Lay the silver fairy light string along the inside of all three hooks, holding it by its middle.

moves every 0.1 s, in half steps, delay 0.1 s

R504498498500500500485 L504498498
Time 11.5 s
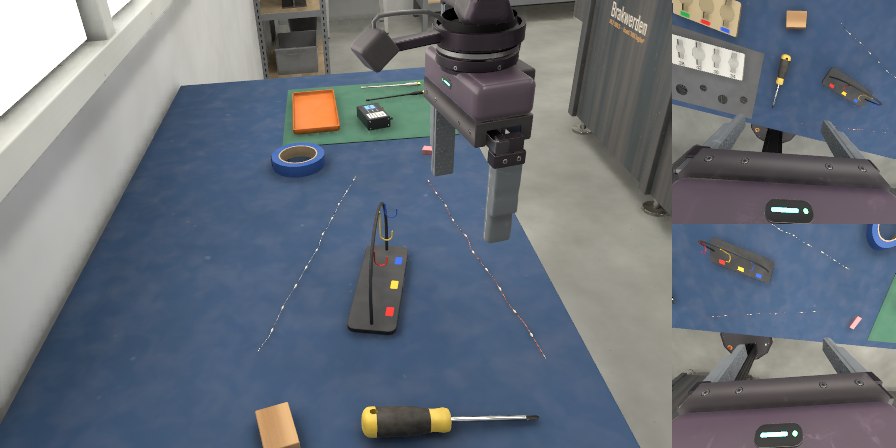C534 R541574461500600500477500597110e609476484 L525573364500600500476500597110e595474329

R497504497493498503500e498516516
R490510496484494509469e506544541
R483516496477494512500e513556551
R478520494471494514466
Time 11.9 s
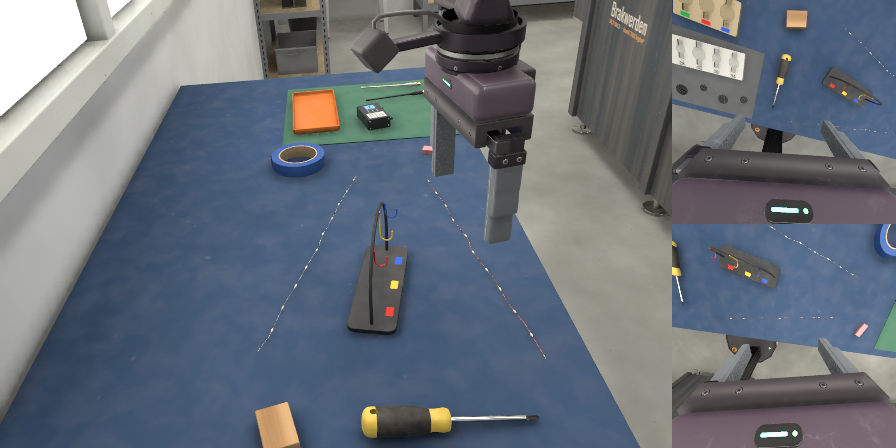C534 R539576460496600491474507596090e610481488 L525573364500600500476500597110e595474329

R475522493469492515500
R475522491469492515480
R475522491469494515500
R475524491468494516483
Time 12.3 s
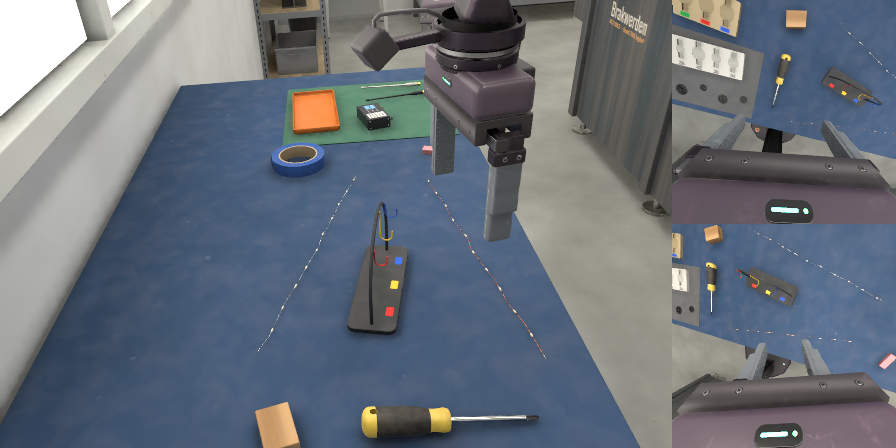C534 R532581459487594468467527590048e614492497 L525573364500600500476500597110e595474329

R473524492468494516500
R472524494468494516500
R472524494467494514500
R469526493469494513500
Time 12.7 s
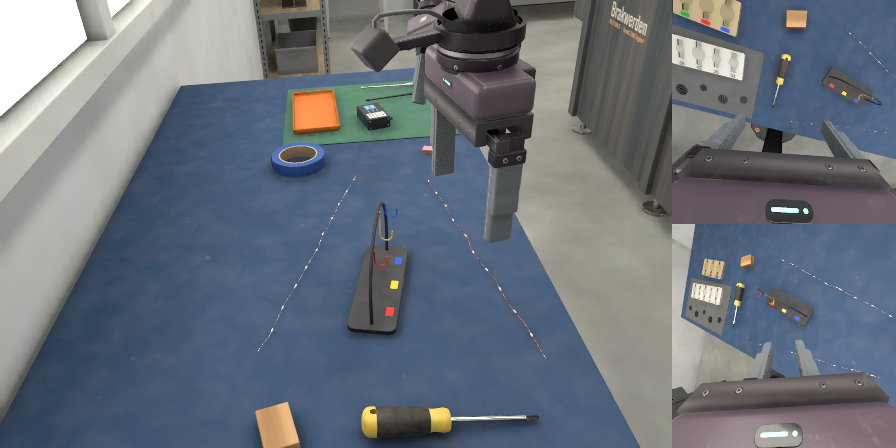C534 R526587458479580444459545579032e615501501 L525573364500600500476500597110e595474329

R468528492469494515500
R466530490468494516500
R464532491468494516500
R460534493468494516500
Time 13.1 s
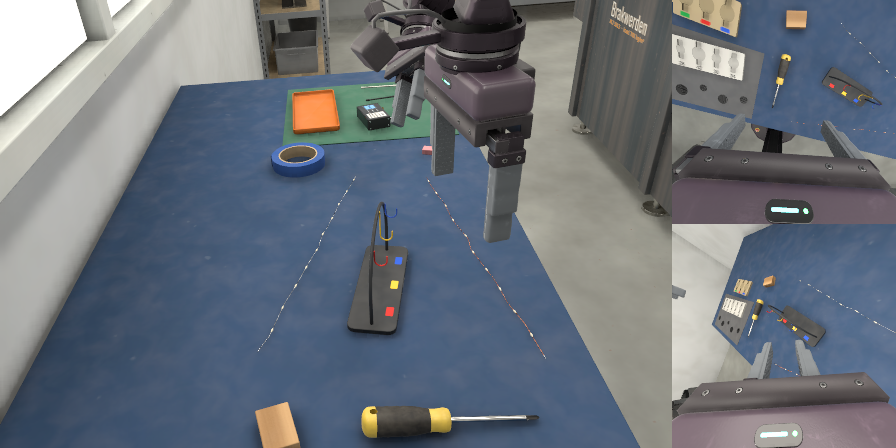C534 R518594456475561425449558564032e609512505 L525573364500600500476500597110e595474329

R453540491470494517500
R446550490470494517500
R439558489476494516500
R433566485486496514500
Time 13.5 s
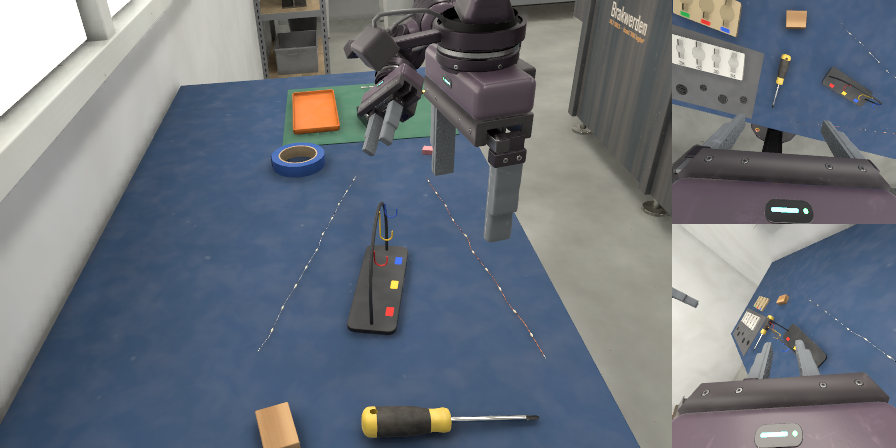C534 R506605455474539412439564546032e598530504 L525573364500600500476500597110e595474329

R433566480500496511500
R441562477518492506500
R452546479529490503500
R465534484534488503500
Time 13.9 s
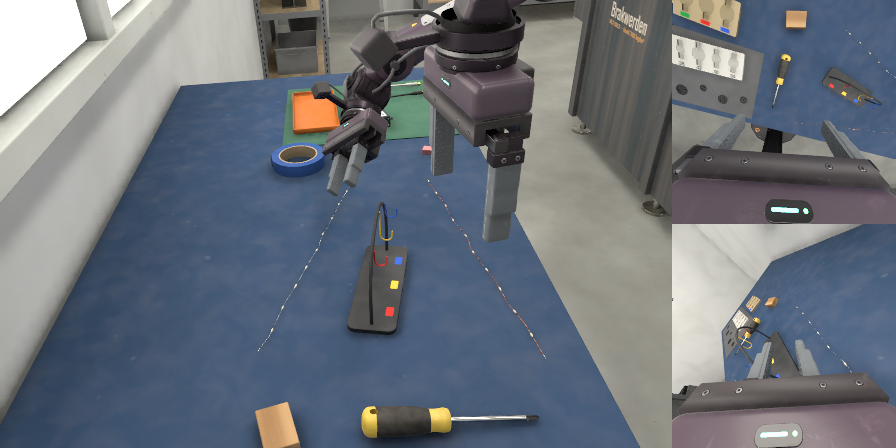C534 R491619451476541412432558545032e581547495 L525573364500600500476500597110e595474329

R478526490536488502500
R484518492536486502500
R488516492534486503500
R490512491534486503500
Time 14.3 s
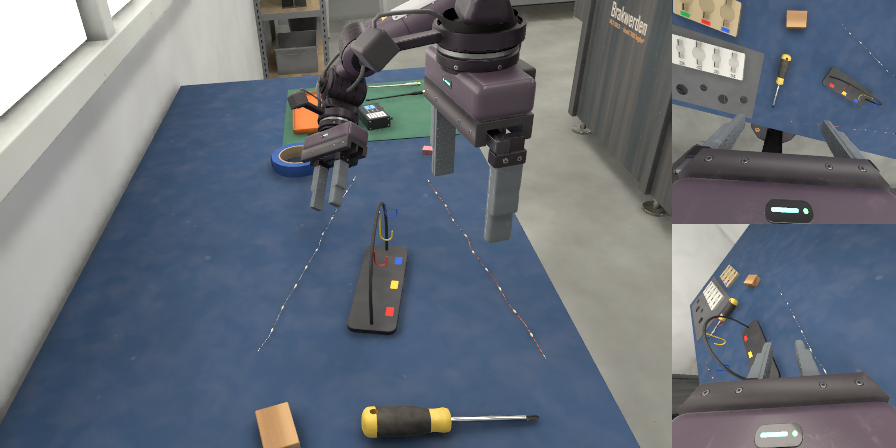C534 R485625448484562423425543551032e569544487 L525573364500600500476500597110e595474329

R492512492533484501500
R493508494533484501500
R495508493533484501500
R498506494533482501500
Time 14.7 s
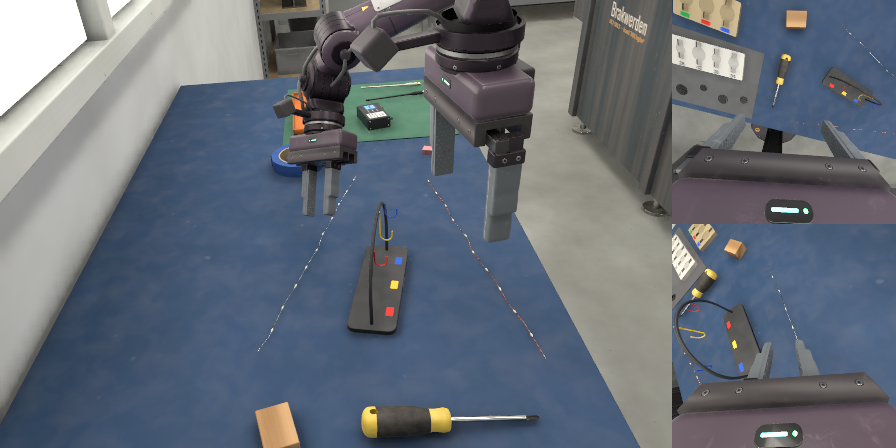C534 R483628447491579440419529550032e562539481 L525573364500600500476500597110e595474329

R498506496532482500500
R498506496532484500500
R498506496532486500500
R500504496532486500500
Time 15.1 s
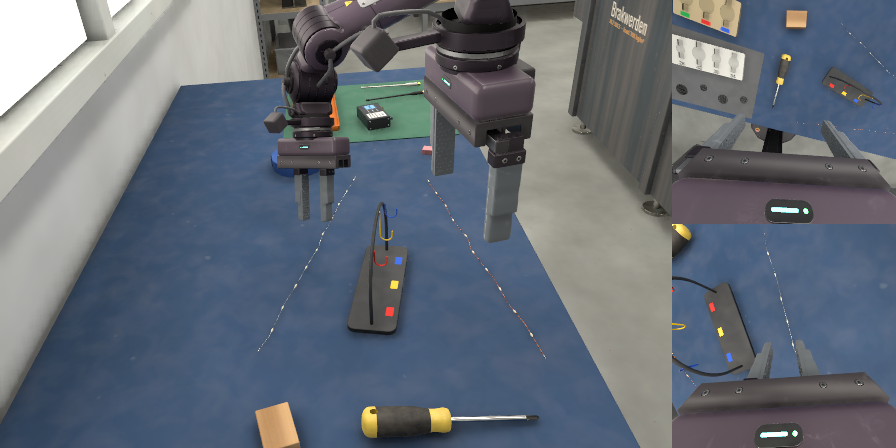C534 R482630447497592460412517545032e556535474 L525573364500600500476500597110e595474329

R501504497533486501500
R501508497535486501500
R501510497532488500500
R499512498529490501500
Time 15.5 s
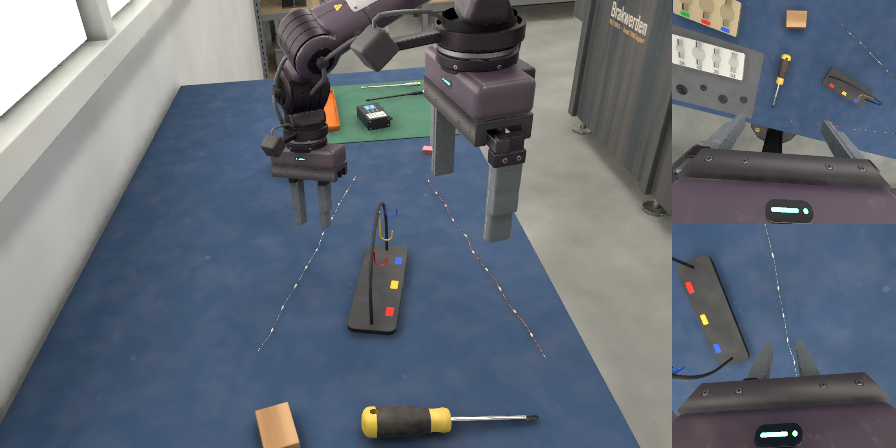C534 R481632446500599485408506538032e551532466 L525573364500600500476500597110e595474329

R502518499522492502500
R504522500515494500500
R504516500509496501500
R506506498
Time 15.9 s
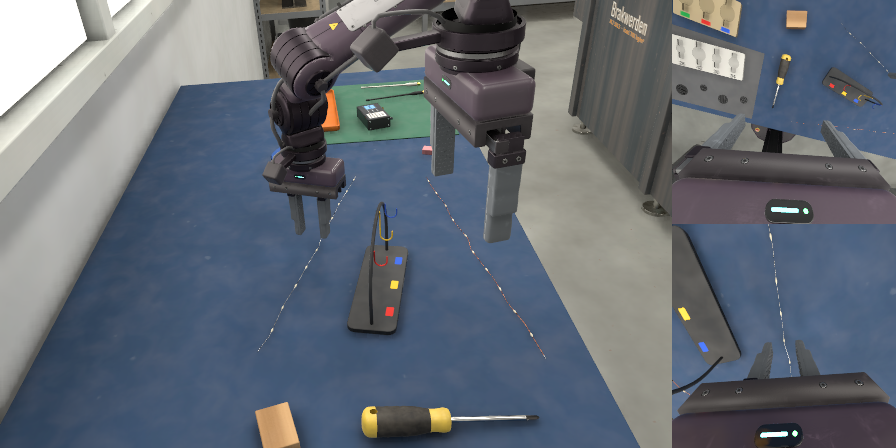C534 R480636447500600499406500533032e548533458 L525573364500600500476500597110e595474329

R506500498
hold
hold
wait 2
R507494497
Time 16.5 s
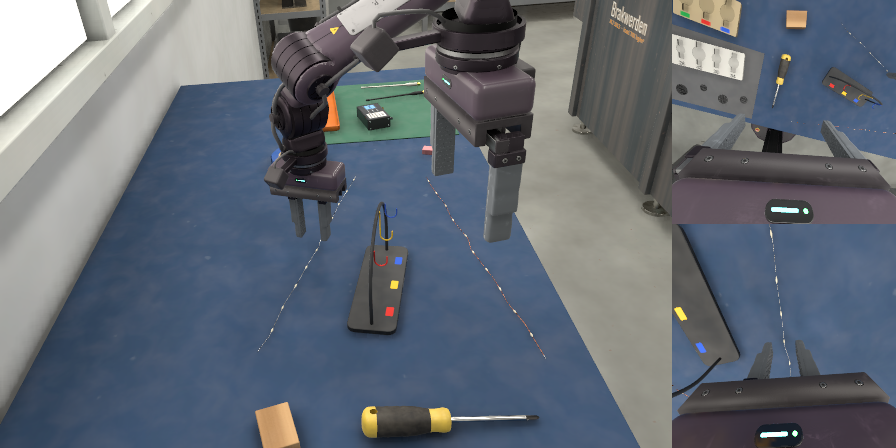C534 R480637446500600500406500533032e548533458 L525573364500600500476500597110e595474329

hold
hold
hold
R504514500500500500485
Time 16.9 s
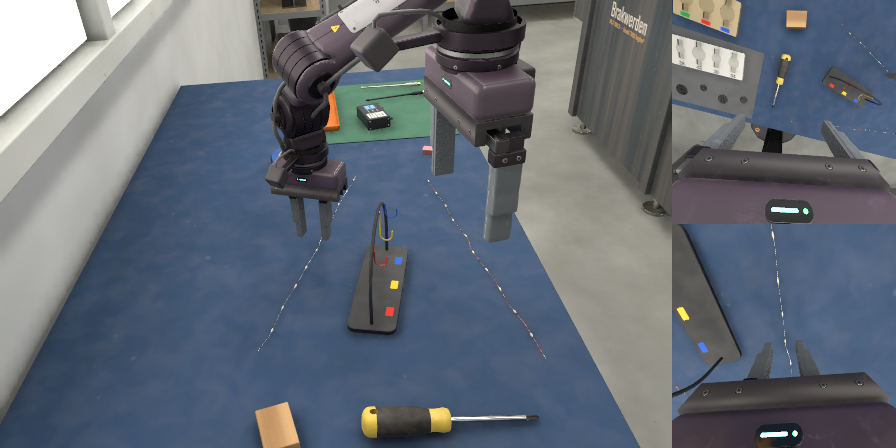C534 R481637446500600500406500533032e548533458 L525573364500600500476500597110e595474329

R504528500
R504532500
R504530498
R506524498
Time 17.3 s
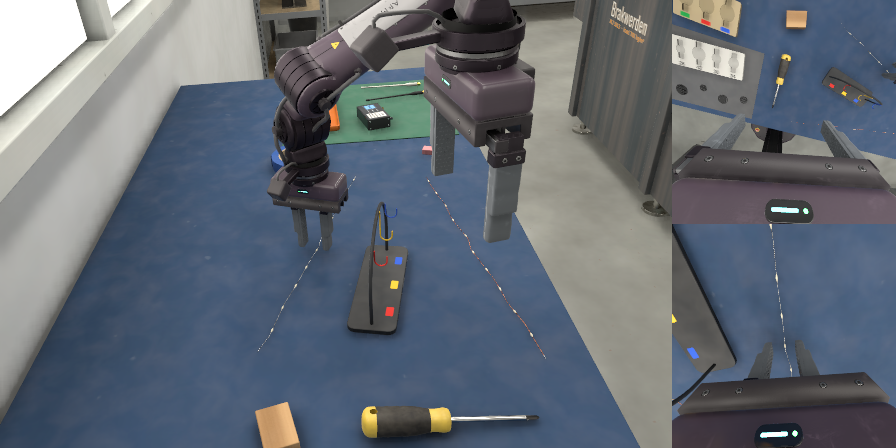C534 R481643447500600500406500533024e548536456 L525573364500600500476500597110e595474329

R504514498
R504504498
hold
R504502498
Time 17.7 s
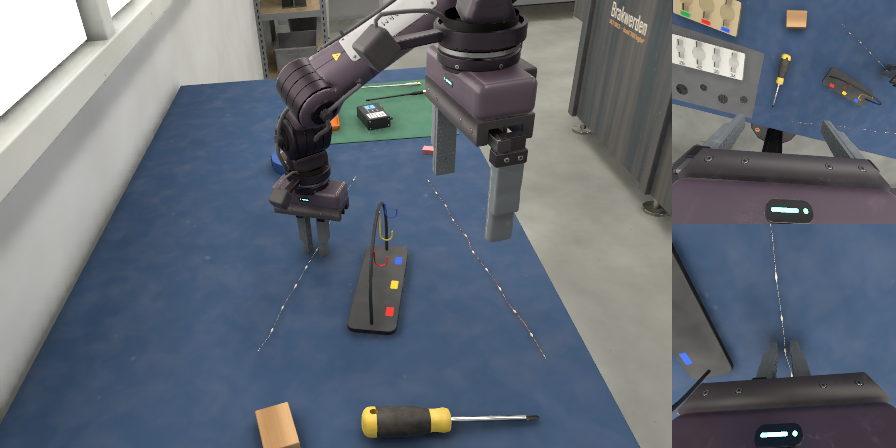C534 R481646447500600500406500533017e547539455 L525573364500600500476500597110e595474329

R504502498500500500482
hold
hold
hold
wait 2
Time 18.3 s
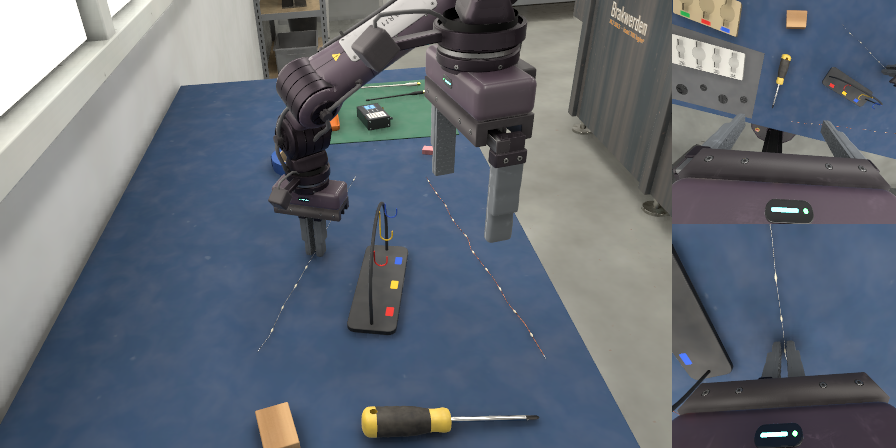C534 R481646446500600500406500533001e547539455 L525573364500600500476500597110e595474329

R506500500
R506486500
R506468500
R504440498
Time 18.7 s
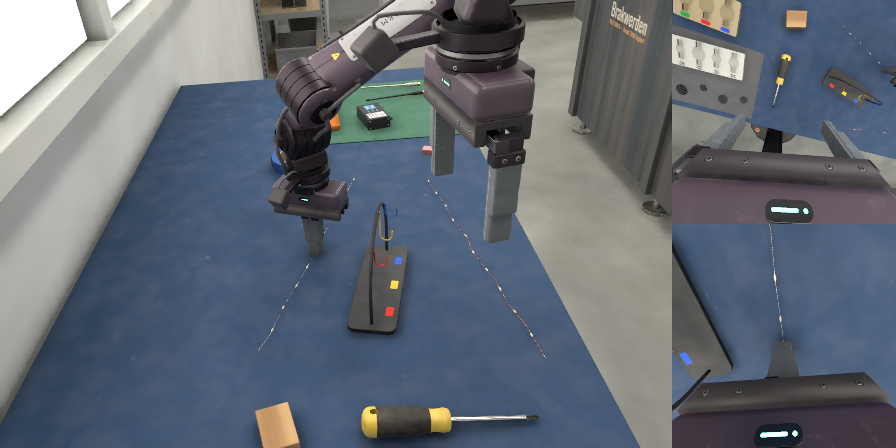C534 R481645447500600500406500533000e547538455 L525573364501600500476500597110e595474329

R506420498
R506408498
R506410498
R504430498
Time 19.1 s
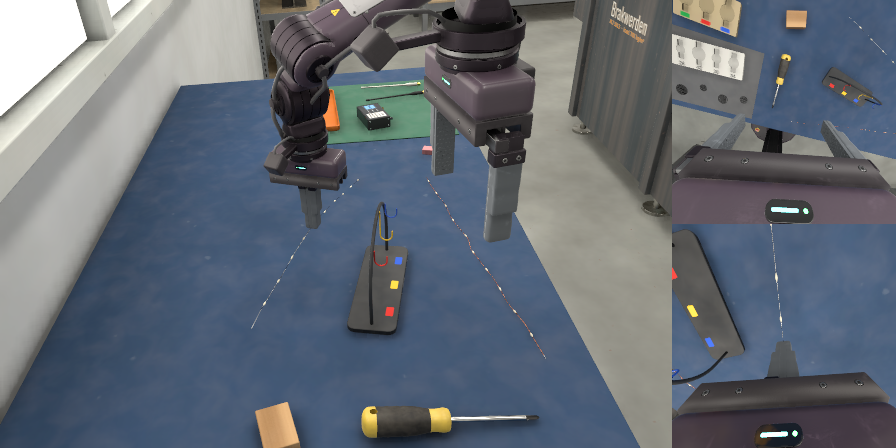C534 R481629446500600500406500533000e549529461 L525573364500600500476500597110e595474329

R504454498
R504476498
hold
hold
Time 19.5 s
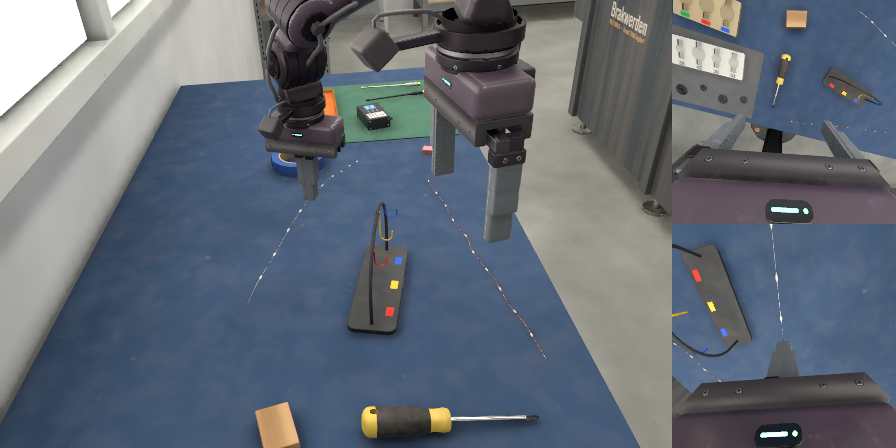C534 R481618446500600500406500533000e550524463 L525573364500600500476500597110e595474329

hold
hold
R504496498
hold
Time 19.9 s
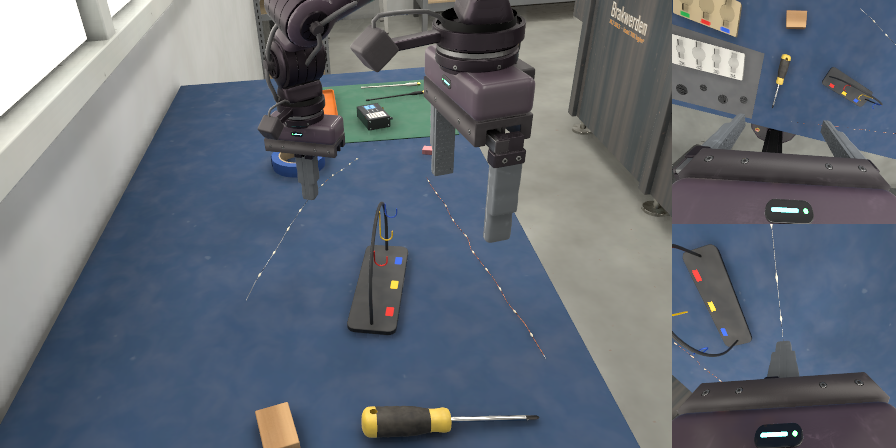C534 R481618446500600500406500533000e550524463 L525573364500600500476500597110e595474329

hold
hold
hold
hold
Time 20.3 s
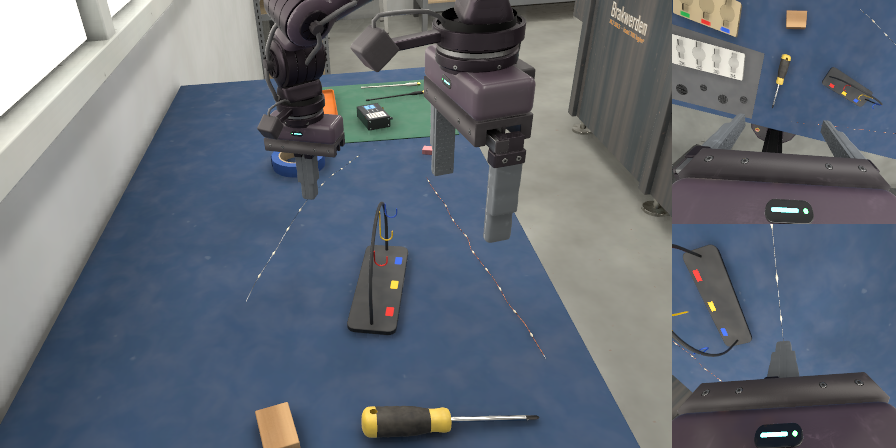C534 R481618446500600500406500533000e550523463 L525573364500600500476500597110e595474329

hold
hold
hold
hold
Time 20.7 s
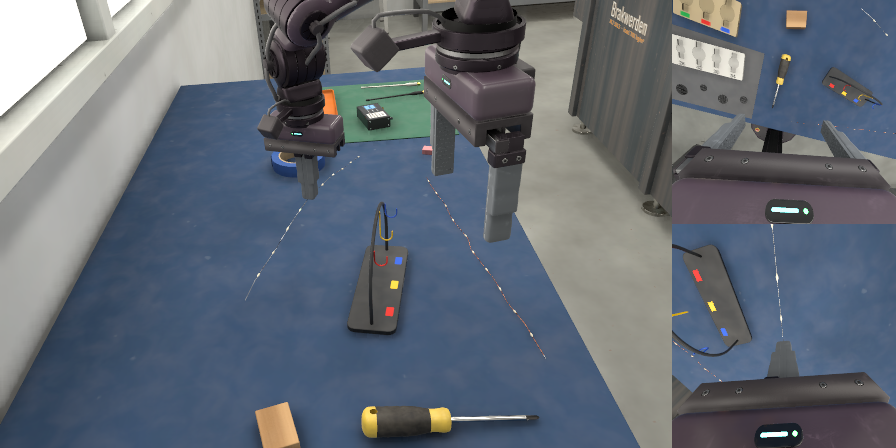C534 R481618446500600500406500533000e550523463 L525573364500600500476500597110e595474329

hold
hold
hold
hold
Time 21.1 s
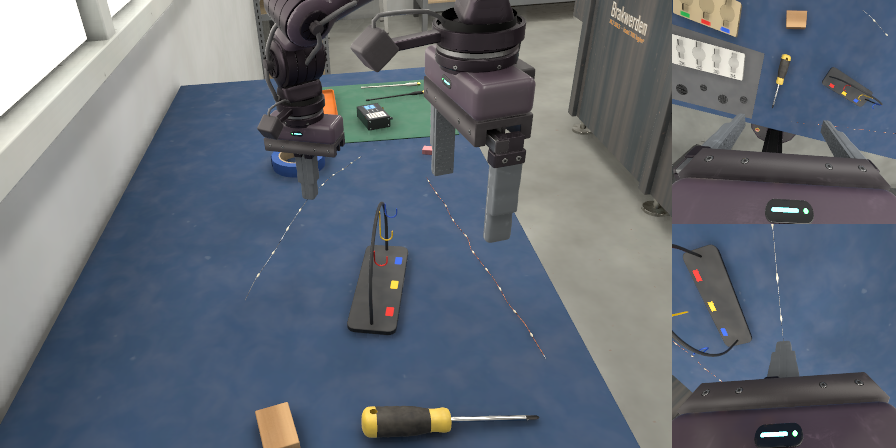C534 R481618446500600500406500533000e550523463 L525573364500600500476500597110e595474329

R510488494502500504500
R518476486503498507500
R530464474505496513500
R540456466510496520500
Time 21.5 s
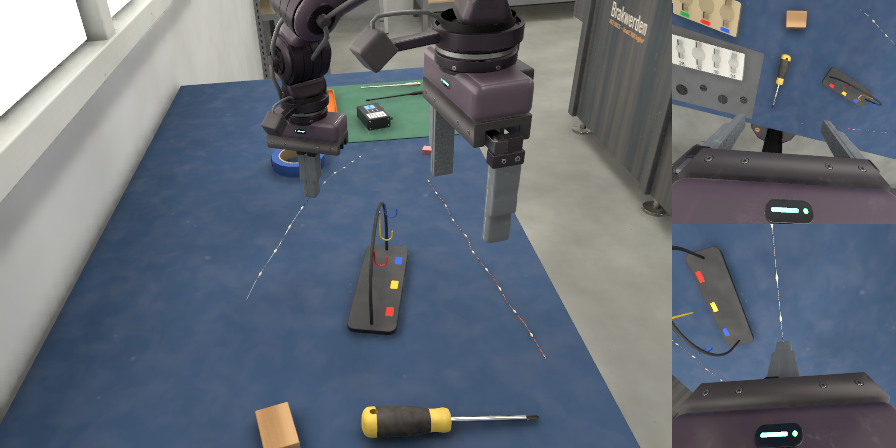C534 R482616445497600501405497532000e552522466 L525573364501600500476500597110e595474329

R546460459513494527500
R547468457513492531500
R548474454513490531500e520486522
R547480452514490529500
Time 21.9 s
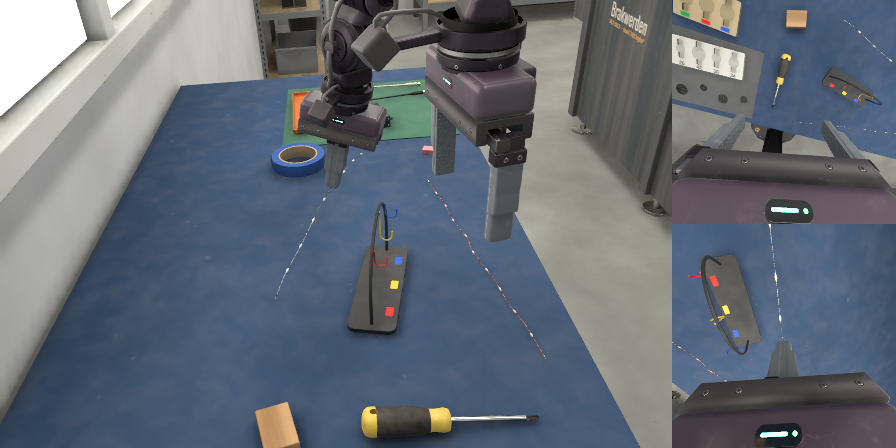C534 R491608437477597509407476527000e560517477 L525573364500600500476500597110e595474329

R550488453514492529500 L501500497
R550492453513492531500
R550498453513492531500
R550504453514492529500
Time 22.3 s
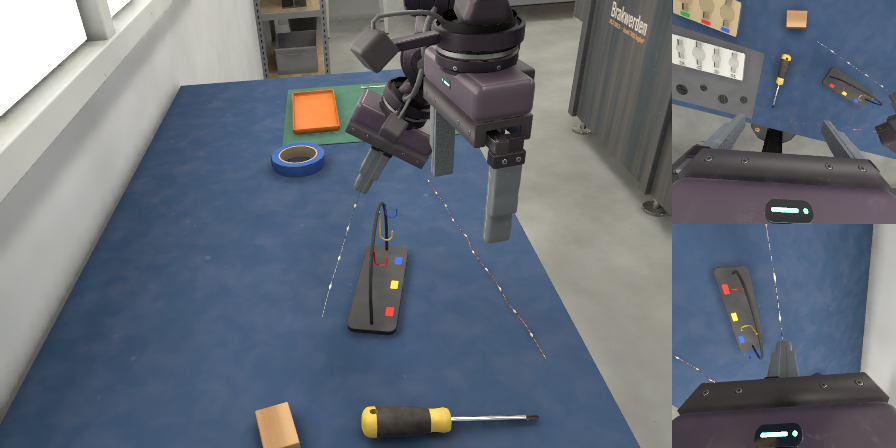C534 R502605427454587517414452517000e560516478 L525573364501600500476500597110e595474329

R544512456511494521500e459500439
R538518460507496517500e462500436
R526526470505498511500e469512446
R516528480504498505500e479520465
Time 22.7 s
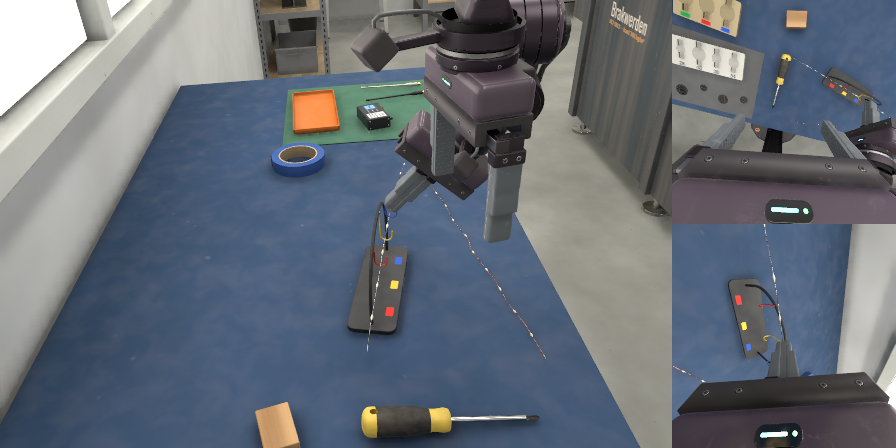C534 R511607417438576520424436508000e553515465 L525573364500600500476500597110e595474329

R507522491e489512479
R503514497e494510492
Re499502498
hold
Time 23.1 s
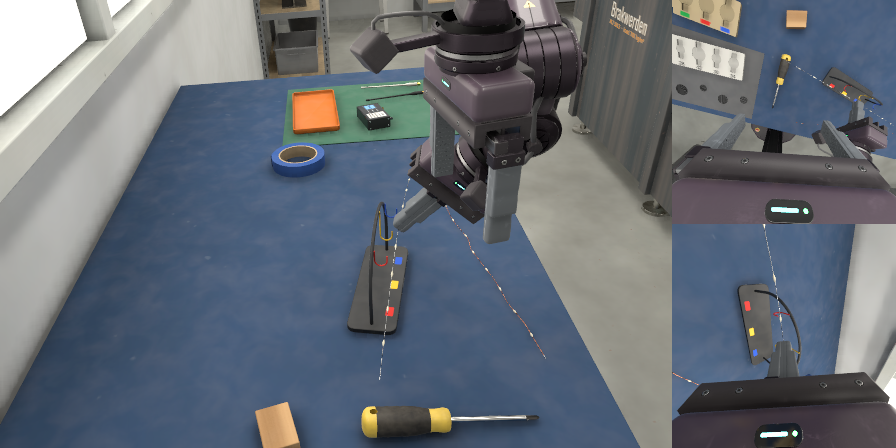C534 R513612415437574521425434507000e549519460 L525573364500600500476500597110e595474329

hold
hold
hold
hold
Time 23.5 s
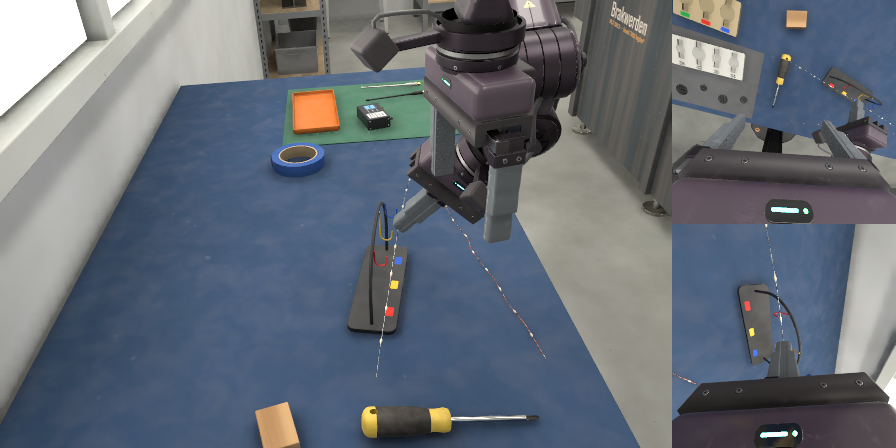C534 R513612415437574521425434507000e550518460 L525573364500600500476500597110e595474329

hold
hold
hold
hold
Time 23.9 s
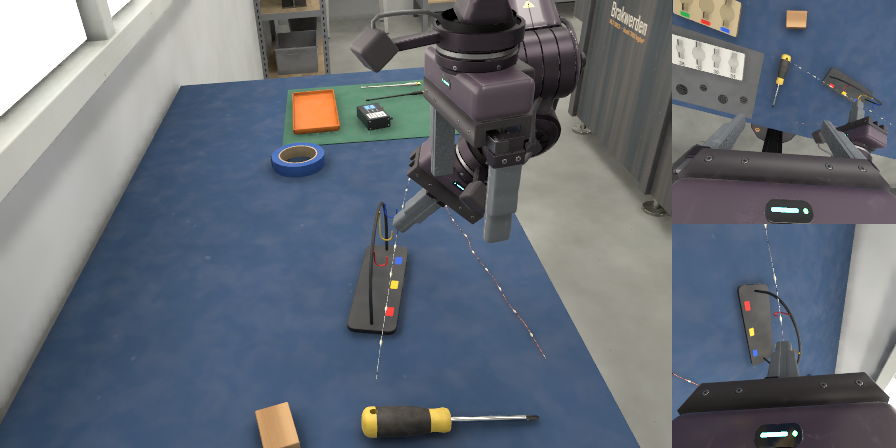C534 R513612415437574521425434507000e550518460 L525573364500600500476500597110e595474329

hold
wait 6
R500500500
R496502500
R492504501498500501500
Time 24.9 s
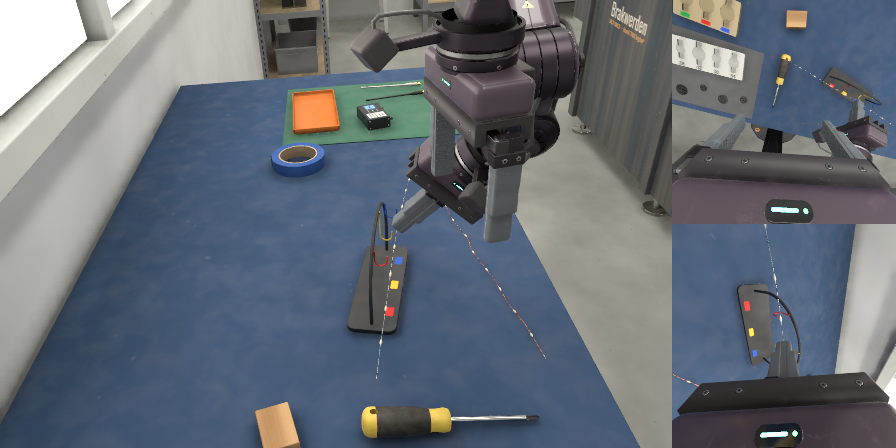C534 R512613415437574521425434507000e550518460 L525573364500600500476500597110e595474329

R489506500498498501500
R487508501
R487512501
R491514499
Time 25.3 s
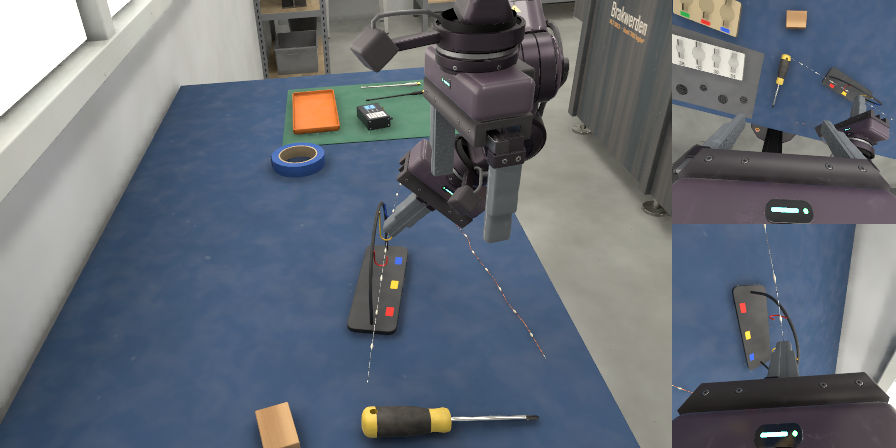C534 R509615416436574520425434506000e550519462 L525573364500600500476500597110e595474329

R496516500
R499518498
R502518499
R504514498
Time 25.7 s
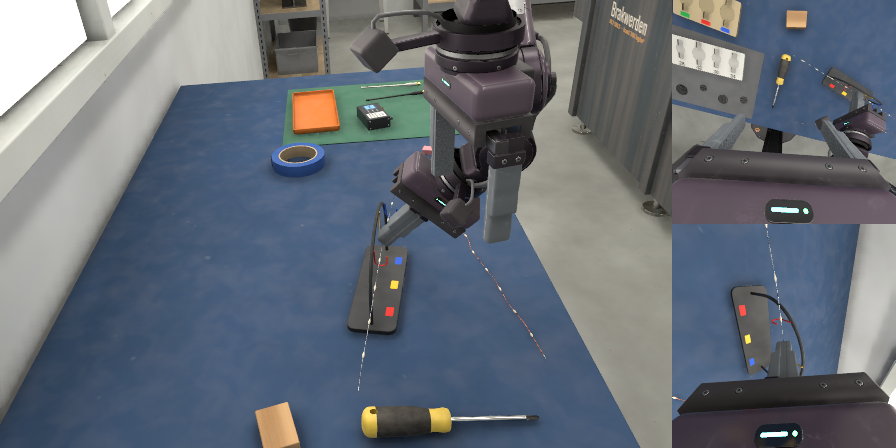C534 R507619416436574520425434506000e550521461 L525573364500600500476500597110e595474329

R504508498
hold
hold
hold
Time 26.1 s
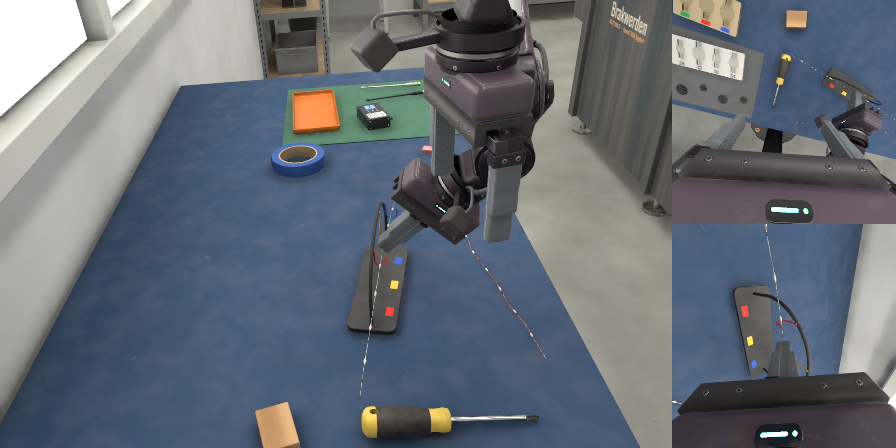C534 R507621416436574520425434506000e549523461 L525573364500600500476500597110e595474329

hold
hold
hold
R504498498500500500514
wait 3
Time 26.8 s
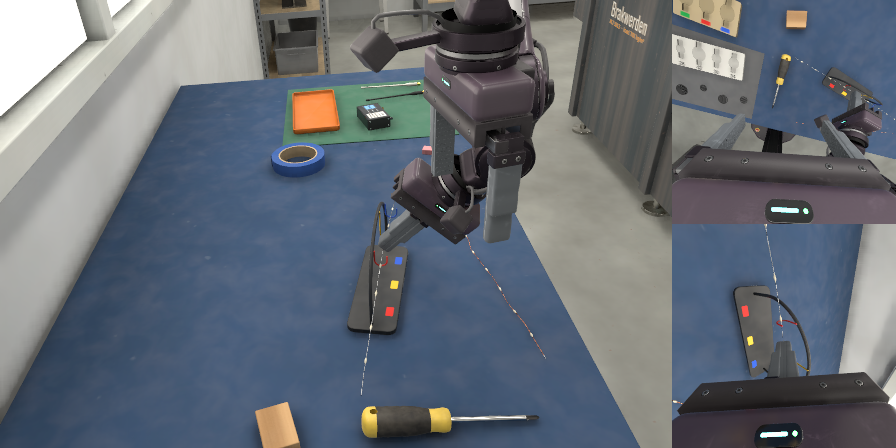C534 R508621416436575520425434507000e549523461 L525573364500600500476500597110e595474329

hold
hold
R506496498
R514488496
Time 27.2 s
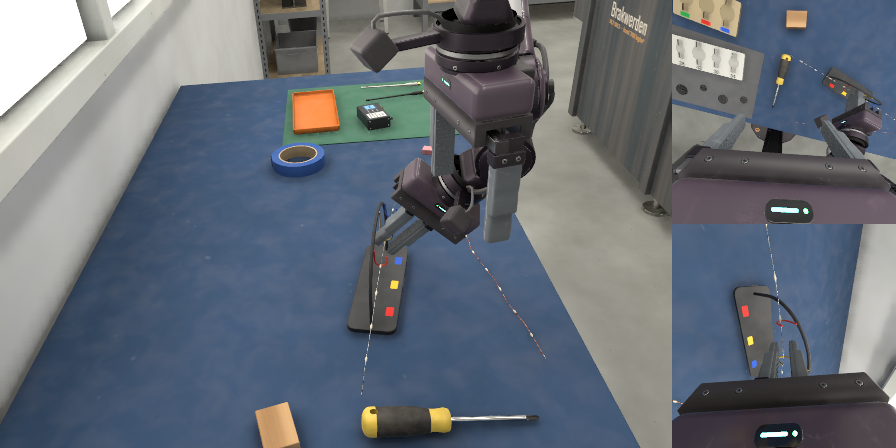C534 R508621416436575520425434507014e549523461 L525573364500600500476500597110e595474329

R525476492
R539462490
R553450487500500500540e495470478
R565440484500500500540e494438455
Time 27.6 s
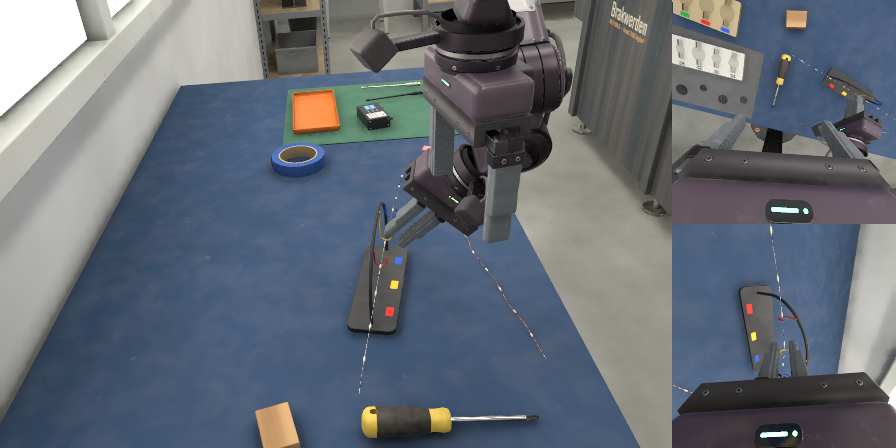C534 R513616415436575520425434506014e549521461 L525573364500600500476500597110e595474329

R567440483500500500540e498422444
R555452486502502499540e503434449
R536468492502502499540e505454461
R516484498502502499540
